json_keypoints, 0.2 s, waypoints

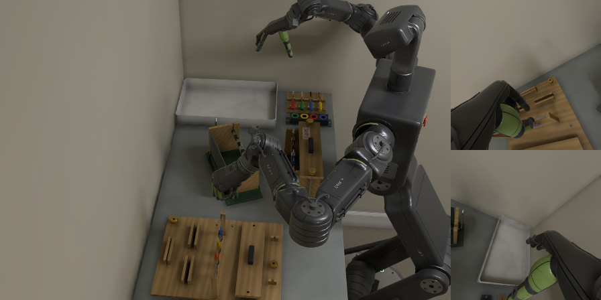R 469 -247 330, 0 0 -100, 100 1 0, 96, tips 15 -12 123, 21 106 124, 4 106 125, -13 107 122, -28 104 102. L 398 343 199, 1 -1 -100, -88 -48 0, 6, tips 15 -32 124, 15 -62 126, 7 -44 74, -10 -40 66, -21 -39 60. Base. Camera -61 1376 1390, 30 -68 -67, -92 -40 -1
{"right": {"points": [469.8, -246.6, 449.9, 411.5, -247.2, 330.0, 527.5, -246.2, 329.8], "thumb": [14.9, -12.0, 123.1], "index": [21.1, 105.6, 124.2], "middle": [3.9, 106.3, 125.3], "ring": [-12.5, 106.7, 121.6], "little": [-28.1, 104.4, 102.2]}, "left": {"points": [397.1, 343.8, 318.7, 386.5, 336.9, 198.6, 409.0, 349.2, 198.7], "thumb": [14.7, -32.0, 124.4], "index": [15.3, -61.6, 125.8], "middle": [6.5, -43.7, 74.1], "ring": [-9.6, -40.5, 65.9], "little": [-21.0, -39.4, 59.6]}, "base": [0.0, 0.0, 0.000]}

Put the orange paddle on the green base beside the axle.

{"right": {"points": [470.0, -246.7, 449.7, 411.7, -247.2, 329.9, 527.7, -246.3, 329.5]}, "left": {"points": [384.5, 394.5, 305.5, 373.8, 389.6, 185.4, 396.8, 400.4, 185.6], "thumb": [14.7, -31.7, 124.1], "index": [15.2, -61.4, 125.8], "middle": [6.5, -43.7, 73.5], "little": [-20.7, -39.5, 59.6]}, "base": [-0.1, -0.1, 0.000]}
